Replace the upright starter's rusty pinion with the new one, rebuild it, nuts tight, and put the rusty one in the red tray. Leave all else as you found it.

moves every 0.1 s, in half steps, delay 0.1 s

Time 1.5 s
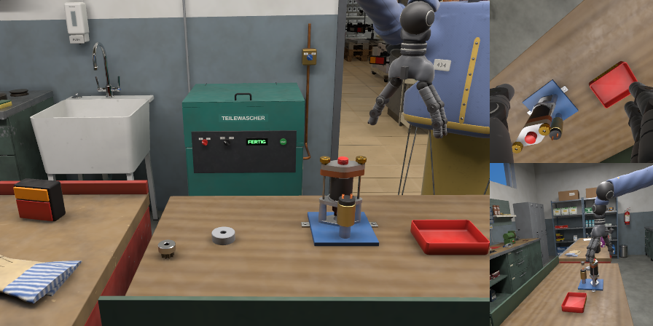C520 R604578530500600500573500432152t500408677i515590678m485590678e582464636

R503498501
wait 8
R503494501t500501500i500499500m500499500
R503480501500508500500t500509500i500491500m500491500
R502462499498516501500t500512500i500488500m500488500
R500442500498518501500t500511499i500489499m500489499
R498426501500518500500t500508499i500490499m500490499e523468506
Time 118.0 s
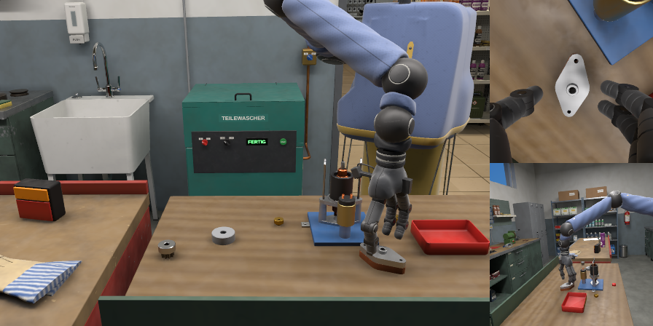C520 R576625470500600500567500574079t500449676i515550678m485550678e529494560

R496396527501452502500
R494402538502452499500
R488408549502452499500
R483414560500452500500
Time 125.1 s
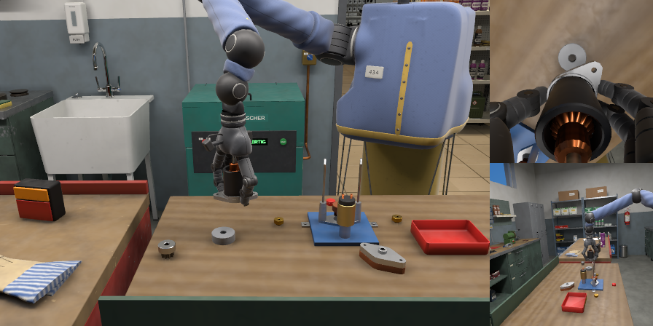C520 R492615507500600501447500585060t500458676i515543678m485539678e478486608

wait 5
R503488501
hold
hold
hold
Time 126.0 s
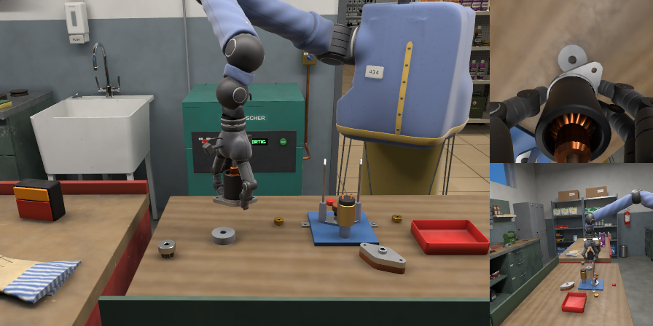C520 R492616506500600500447500585060t500458676i515543678m485539678e478487608

R490498492e493528493
R474510483e487550487
R464532479e490556478
R464546476e498550472
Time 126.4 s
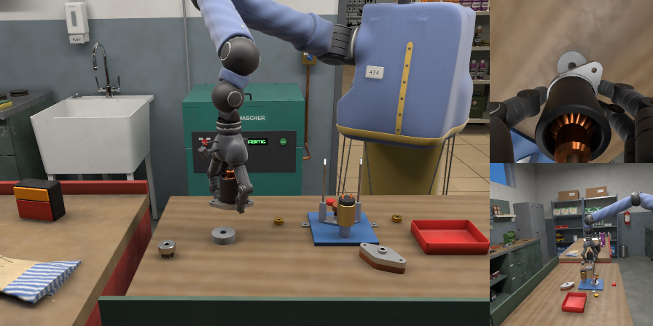C520 R488619504500600500447500585060t500459676i515543678m485539678e477492607

R480552485e501544473
R494548494e499538481
R500530500e498526489
R503518501e499522491
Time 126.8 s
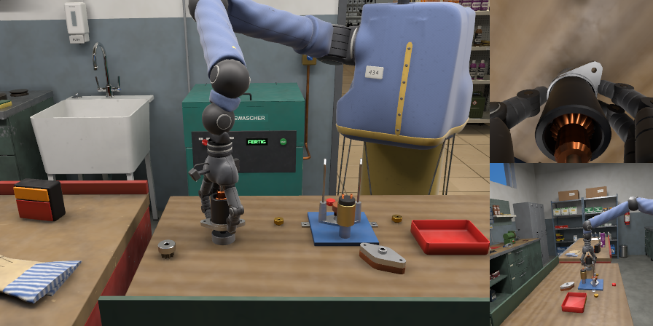C520 R484632501500600501447499585060t500459676i515543678m485539678e476501603

R503508501e500516493
R504506502e500514493
Re499510496
R503492501
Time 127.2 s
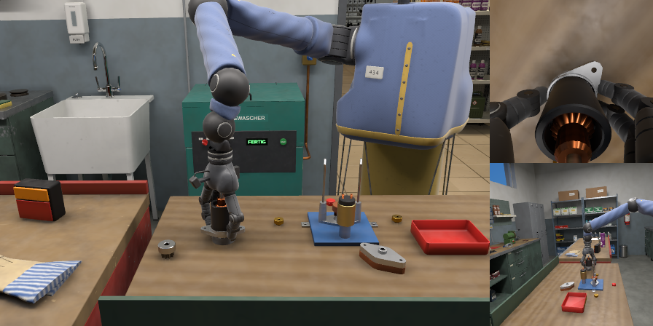C520 R484635501500600501447500585060t500459676i515543678m485539678e476504602

hold
hold
R503496501t500523494i500481497m500482496
R503494501t500499500i500499500m500499500
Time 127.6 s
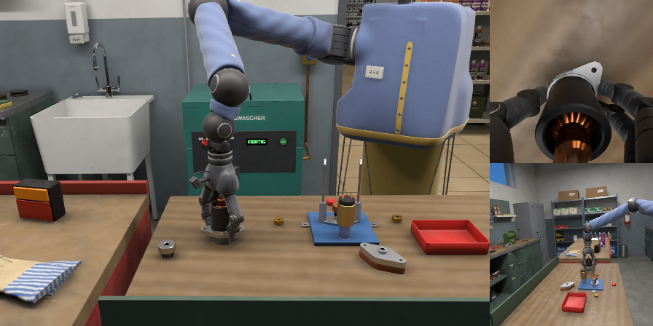C520 R484636501500600500447500585060t500458676i515543678m485539678e475504602

Rt500499500i500501500m500501500
R503492501t500498500i500503500m500502500
Rt500498500i500504500m500503500
R504492502t500495500i500506500m500508500
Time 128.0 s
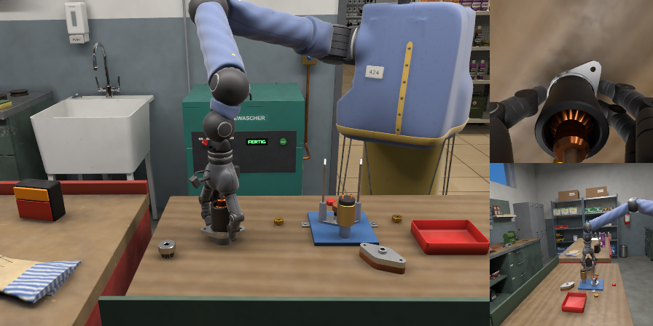C520 R484635501500600500447500585065t500455676i515545678m485541678e476504602

R504482502t500494500i500504500m500508500
R503466501t500496500i500501500m500506500e504484502
R503448501m500502500e506472506
R503434501e507468507
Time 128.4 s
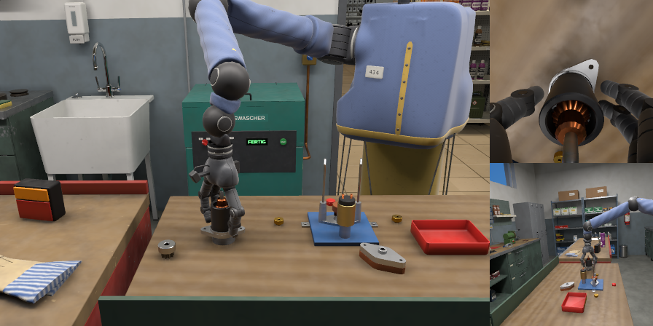C520 R484631501500600500447500585076t500450676i515549678m485549678e476502603

R503422501e508464509
R503416501e511460509
R503418501
R503428501
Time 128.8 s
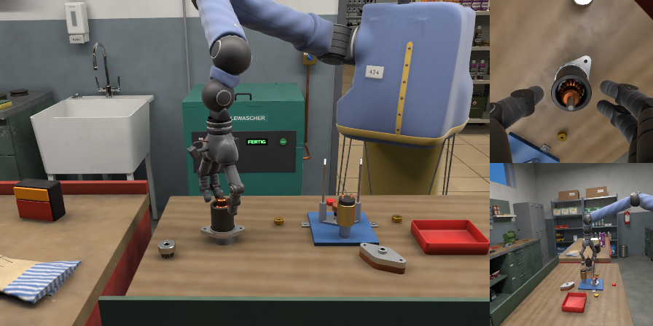C520 R484615501500600500447500585076t500450676i515549678m485549678e477493605

R503442501
R503454501
R503474501
R503488501
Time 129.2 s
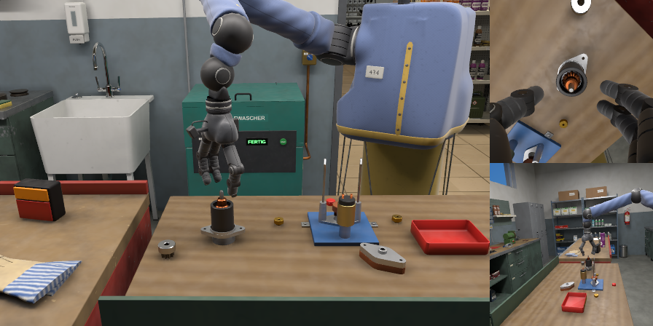C520 R484604501500600500447500585076t500450676i515549678m485549678e479486607

hold
hold
hold
R519488504t500504500i500496500m500496500
R539480508498502501500t500505501i500490500m500490500
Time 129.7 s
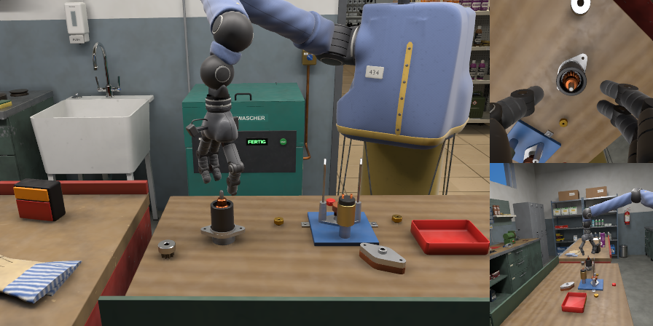C520 R484604501500600500447500585076t500450676i515549678m485549678e479486607

R561472512i500495500m500495500
R578468515500500500500t500505500i500495500m500495500
R591462516t500505500i500496500m500496500
R600460517t500501500i500499500m500499500e515474497
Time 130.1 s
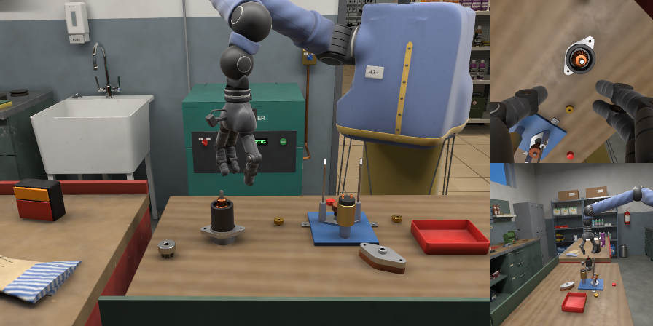C520 R495599503499600499448500585064t500455677i515542678m485542678e480482609

R602460518t500503500i500497500m500497500e517474496
R602464518m500499500e517478493
R603466520t500503500m500498500
R603466520t500501500i500499500m500499500
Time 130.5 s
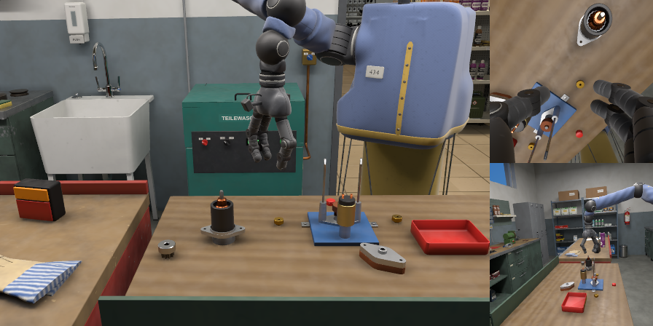C520 R518591508499600499448500585057t500459677i515539678m485539678e483476609

R603470520e532466486
R604472519e543452485
R606476518e541462482
R606484518e529484478
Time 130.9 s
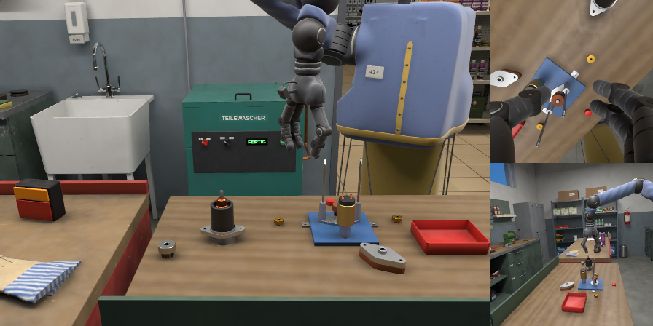C520 R539585512499600499448500585056t500460677i515539678m485538678e490468607

R599498518e523498473
R588510516
R567528513
R544544509
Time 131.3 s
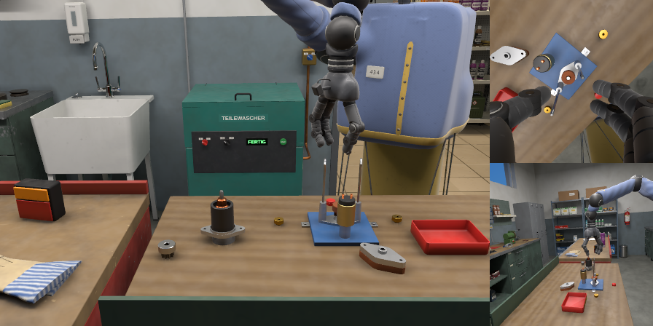C520 R558585516499600500448500585056t500460677i515539678m485538678e497465602

R522562504
R509576503
R503580501
R502580499
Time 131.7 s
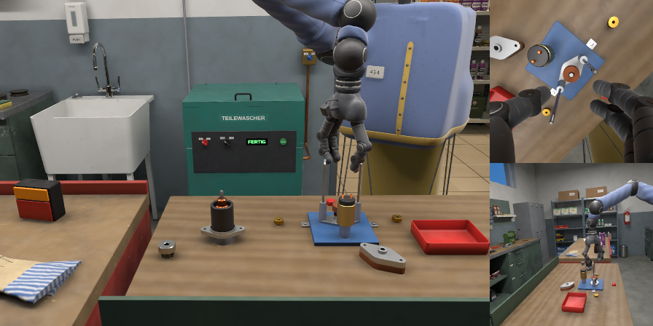C520 R562599517500600500447500585056t500460677i515539678m485538678e496473596

R503578501e482566473
R503578501
R503572501
R503562501
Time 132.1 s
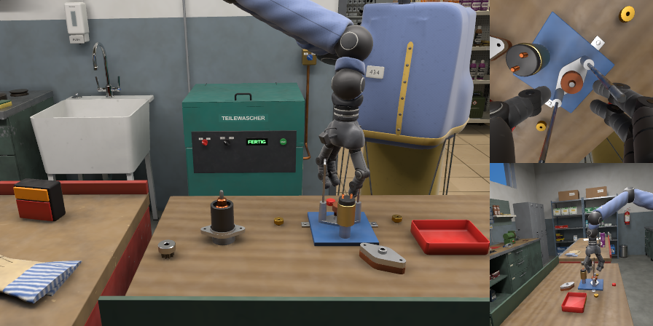C520 R562616516500600500447500585056t500460677i515539678m485538678e494485590

R503546501
R503532501
R503520501
R504516502
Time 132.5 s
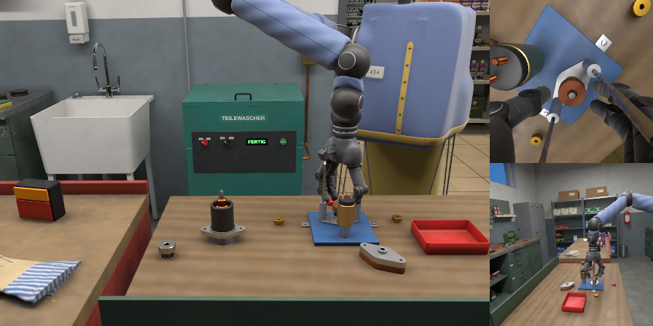C520 R562626516500600500447500585056t500460677i515539678m485538678e493492587

R503508501
hold
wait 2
Rt500505500i500495500m500495500
R503498501500498500500
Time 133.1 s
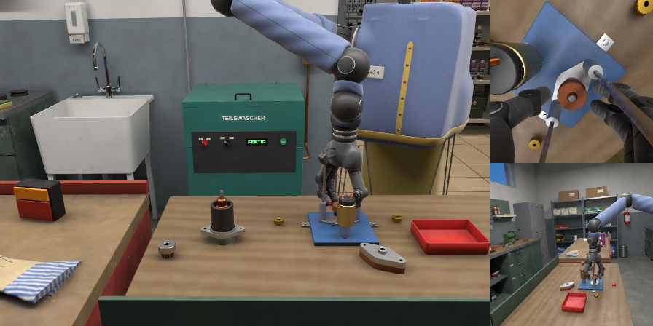C520 R562628516500600500447500585056t500460677i515539678m485538678e492494586

Rt500505500i500495500m500495500
Rt500505500i500495500m500495500
Rt500505500i500495500m500495500
Rt500505500i500495500m500495500
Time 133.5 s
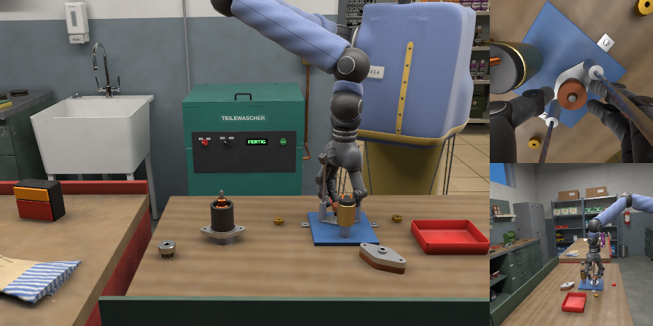C520 R562628516500600500447500585046t500465677i515534678m485534678e492494586

Rt500505500i500495500m500495500
Rt500505500i500495500m500495500
Rt500499500i500495500m500495500
Rt500505499i500497499m500497499
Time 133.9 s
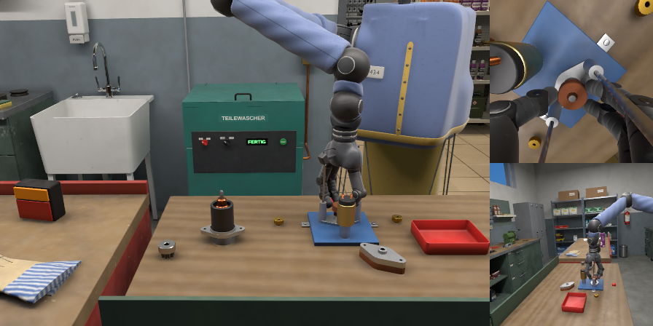C520 R562628516500600500447500585035t500470677i515528678m485528678e492494586

Rt500514495i500491497m500490497
Rt500524491i500485495m500485495
Rt500525490i500483494m500482494
R503496501i500482494m500481494
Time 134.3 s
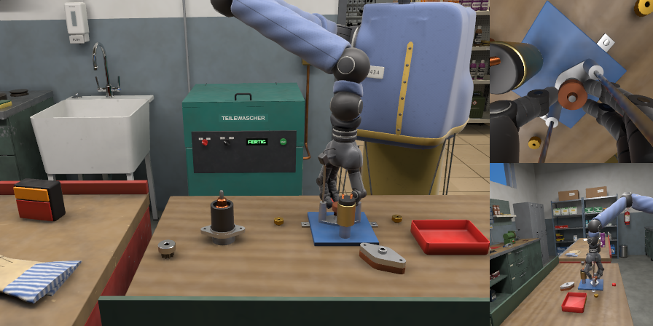C520 R562628516500600500447500585031t500472676i515526678m485526678e492494586

R502488503
R502478503500502500500
R504462502t500524491i500483494e502476511
R504450502
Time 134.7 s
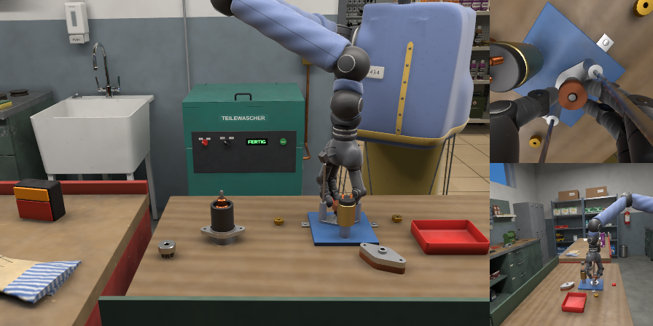C520 R562626516500600500447500585030t500473676i515525678m485526678e492493587

R503438501
R503432501
R503418501
R503402501
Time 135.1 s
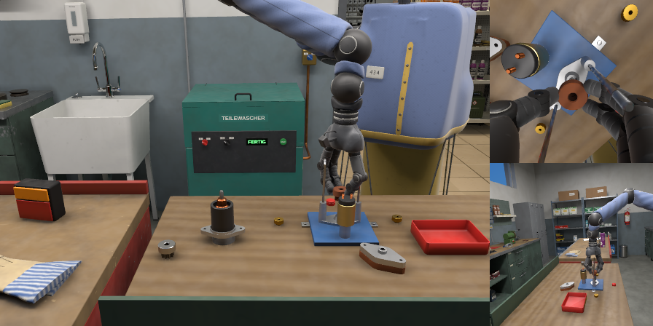C520 R562615517500600500447500585030t500473676i515525678m485526678e493486590

R503392501e513438530
R503392501e516436530
R499400496
R493410490
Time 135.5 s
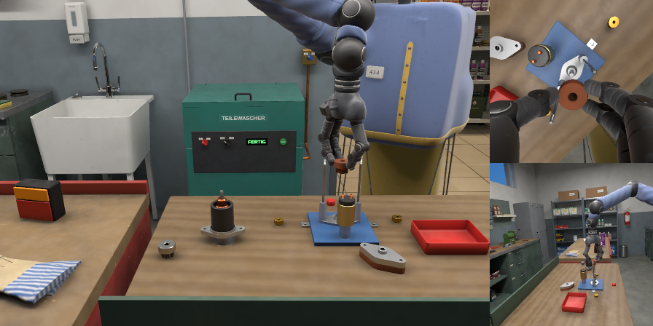C520 R562594517500600500448500585030t500473676i515525678m485526678e495473597

R479434480
R466458467
R451490453
R439516445
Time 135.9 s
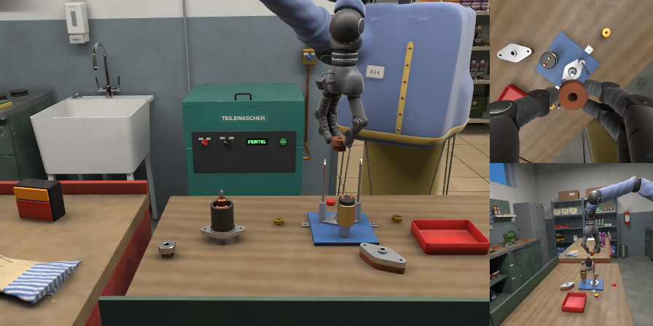C520 R558581514500600500447500585030t500473676i515525678m485526678e497467600

R435540443e499530474
R438552443e500534471
R441562445
R443568447
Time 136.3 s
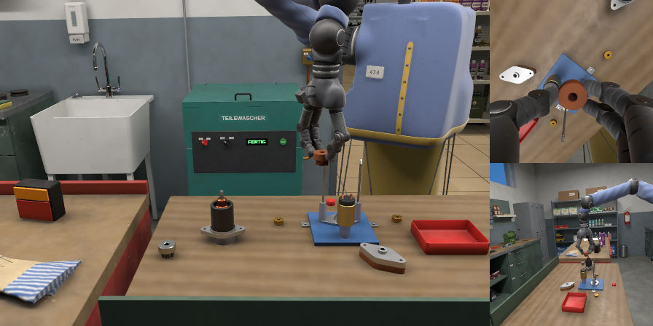C520 R544587501501600501447500585030t500473676i515525678m485526678e497471596

R445574450
R450578454
R453582459
R457586461
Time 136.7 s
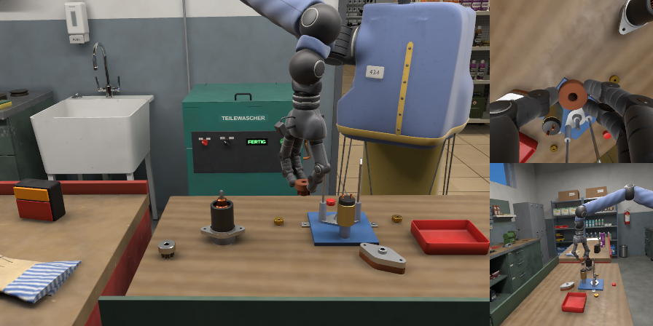C520 R532603490501600501447500585030t500473676i515525678m485526678e497482589

R463588467
R472588473e502560467
R482580483
R492566491
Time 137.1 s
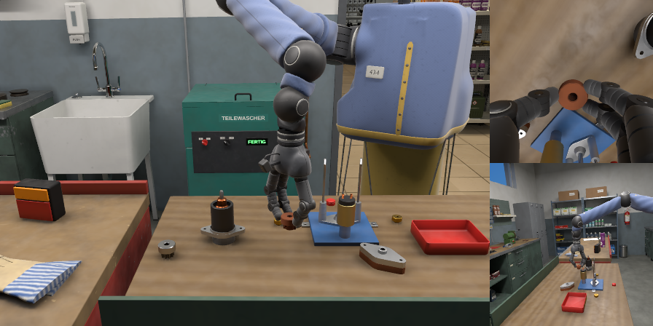C520 R524621483501600501447500585030t500473676i515525678m485526678e497494582

R499550498
R503534501
R504522499t500523492m500481493
R506514501
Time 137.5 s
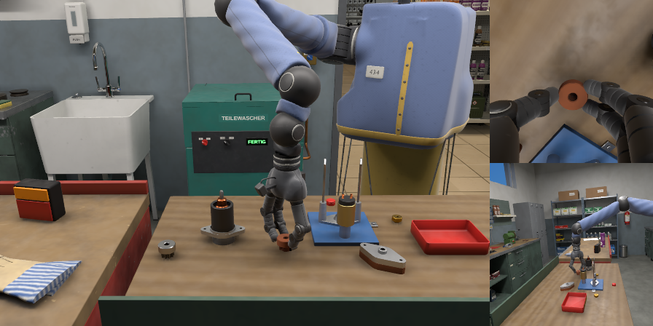C520 R522633481500600500447500585030t500473676i515525678m485526678e496501579

R503506501
R503498501
hold
hold
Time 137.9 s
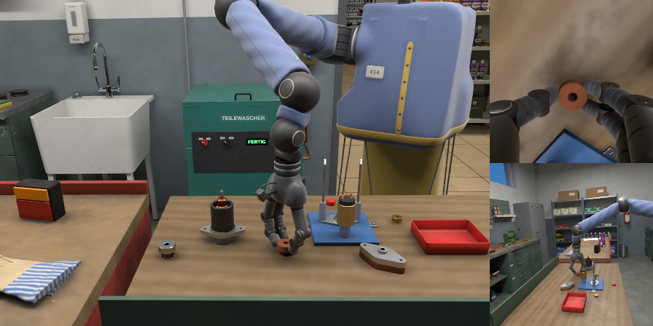C520 R522635481500600500447500585030t500473676i515525678m485526678e496503579

Rt500518494i500487496m500485495
Rt500506499i500495499m500495499
Rt500499500i500501500m500501500
Rt500498500i500502500m500502500
Rt500497500i500503500m500503500
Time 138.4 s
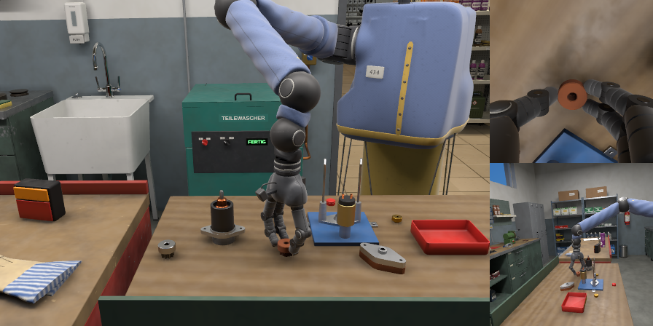C520 R522635481500600500447500585034t500470677i515527678m485527678e496503579

Rt500497500i500504500m500504500
Rt500493500i500508500m500507500
Rt500495500
R503492501i500504500
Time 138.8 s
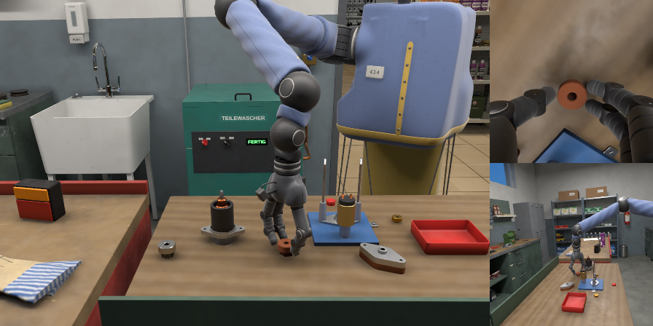C520 R522635481500600500447500585045t500465677i515532678m485533678e496503579

R503476501t500496500i500505500m500505500
R501456502
R499432503
R494414502
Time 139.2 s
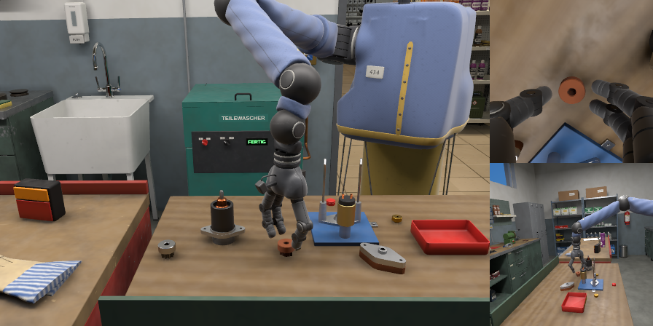C520 R522629481500600500447500585054t500461677i515538678m485538678e496500580

R477402501
R461402502
R442412503e503454522
R428426505
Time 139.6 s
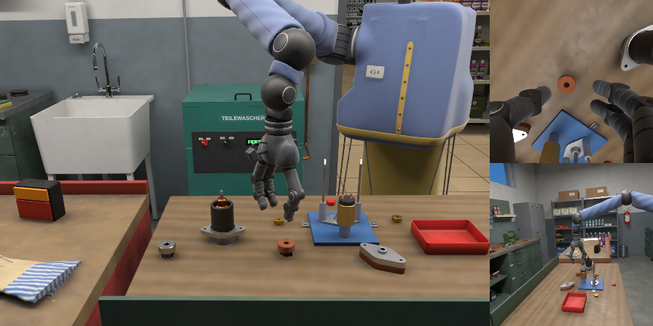C520 R517612481500600500448500585055t500460677i515538678m485538678e496490585

R416442504
R406454503
R398470506
R397482504
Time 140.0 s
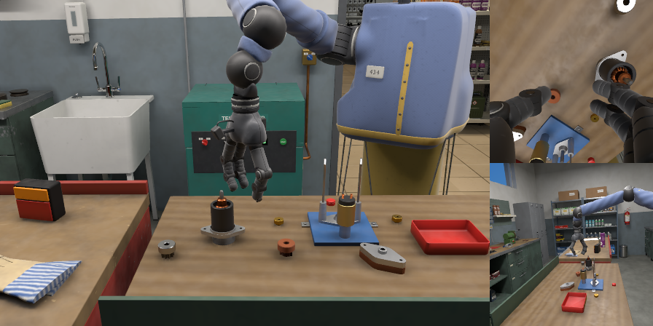C520 R497599482501600500447500585055t500460677i515538678m485538678e495483590

R397494504
R397504504499500503500
R398514506
R400524505
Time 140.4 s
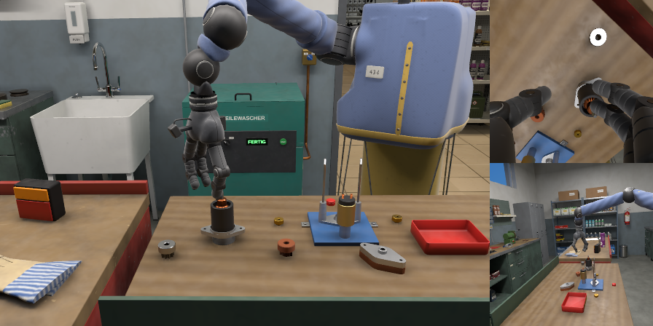C520 R475599482500600500447500585055t500460677i515538678m485538678e493485591

R406538503e488566479
R414550505e486576476
R431566505e489574476
R453572502e493568478
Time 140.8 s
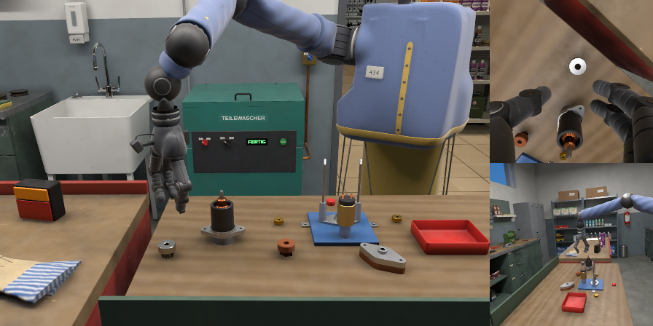C520 R455608483501600500447500585055t500460677i515538678m485538678e490496588

R479574502e489578481
R496566501
R503552501
R504536502
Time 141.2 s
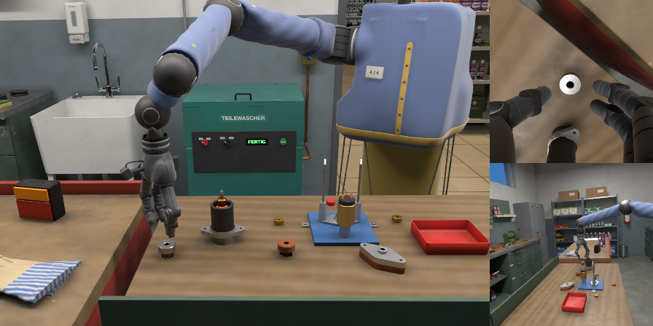C520 R450623483500600500448500585055t500460677i515538678m485538678e487508586

R506516501
hold
hold
hold
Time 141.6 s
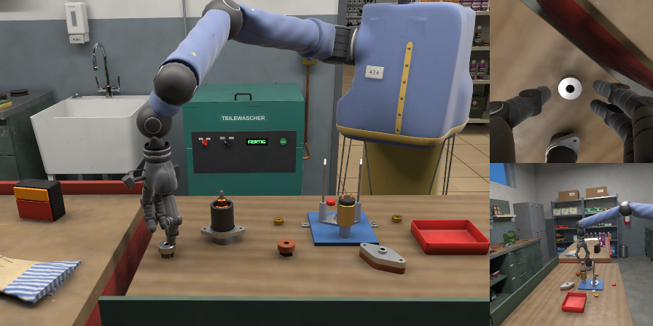C520 R450627483500600500447500585055t500460677i515538678m485538678e486511586

R507514500
R509532499
R507540500
R504530499
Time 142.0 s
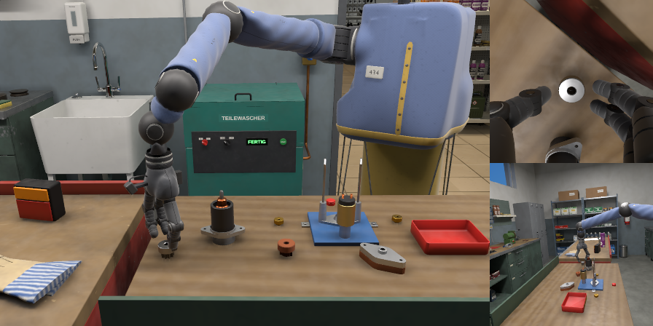C520 R451632483500600500447500585055t500460677i515538678m485538678e486513585

R503516501
hold
hold
R504496502
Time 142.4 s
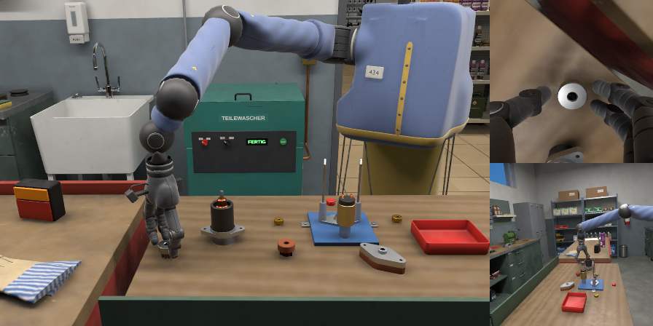C520 R451635483500600500448500585055t500460677i515538678m485538678e486516585

Rt500505500i500496500m500495500
Ri500495500
R503496501500498500500t500506500i500495500m500495500
Rt500506500i500495500m500495500
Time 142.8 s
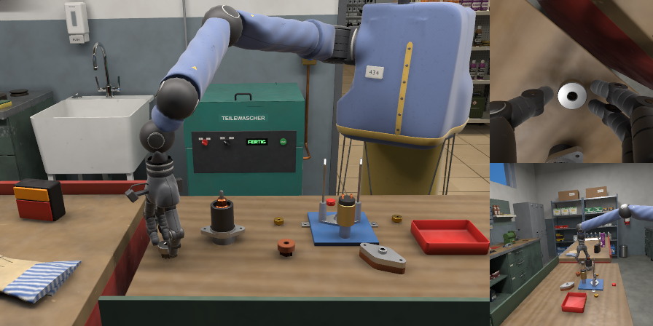C520 R451635483500600500447500585048t500464677i515535678m485535678e486516585

Rt500506500i500495500m500495500
Rt500506500i500495500m500495500
Rt500506500i500495500m500495500
Rt500501500i500495500m500495500
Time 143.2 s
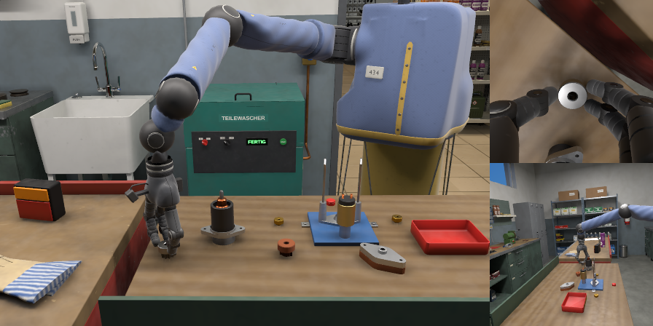C520 R451635483500600500447500585036t500471677i515529678m485529678e486516585

Ri500495500m500499500
Rt500506498i500497499m500496499
R504498502t500517494i500491497m500490496
Rt500525490i500485494m500483494
Rt500526490i500483494m500482494
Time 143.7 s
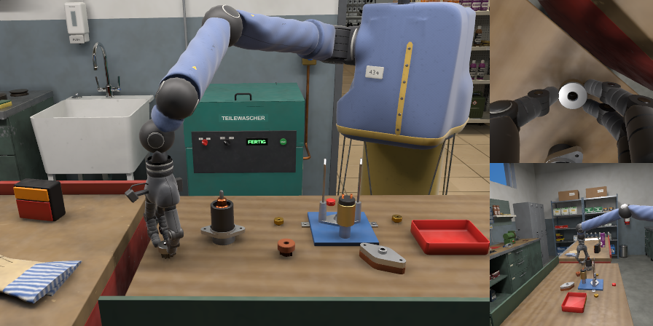C520 R451635483500600500447500585032t500473677i515527678m485527678e486516585

Ri500483494m500482494
Rt500524491
R503488501t500523491i500482494m500481494
R503476501500502500500
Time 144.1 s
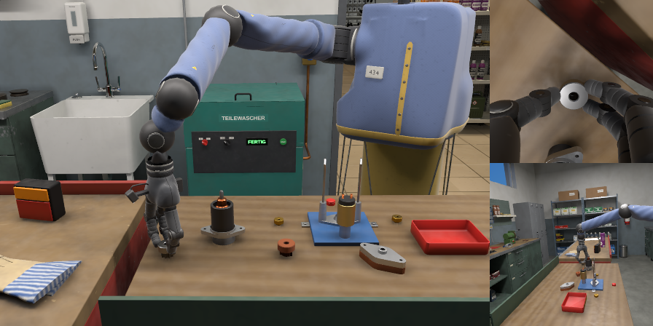C520 R451635483500600500447500585030t500474676i515527678m485527678e486516585

R504456502
R504440502
R505416504
R509400503
